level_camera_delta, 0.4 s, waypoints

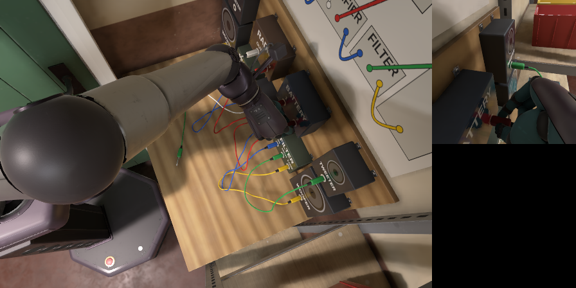R 197 606 248, 60 78 21, 34 -1 -94, 0, tips 13 39 123, 15 60 126, 6 45 63, -10 43 56, -22 42 51. Base. Camera 892, 4 95 30, 100 -4 0

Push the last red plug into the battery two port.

R500499500500499500506t500495500i500506500m500500500r500500500l501499500 B500500500
